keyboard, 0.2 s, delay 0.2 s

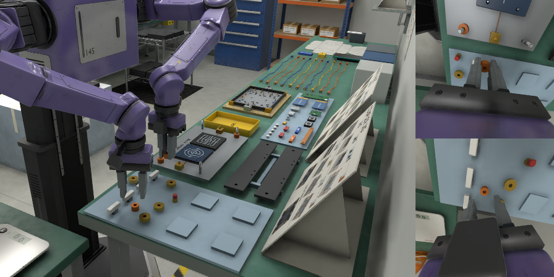R -162 529 776, 0 100 0, 100 0 -2, 38. L -95 514 955, 0 100 -1, 90 -1 -43, 18. Base. Camera 597, 2 44 90, 100 -4 0

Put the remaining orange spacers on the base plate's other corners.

L> d14 w47 x8
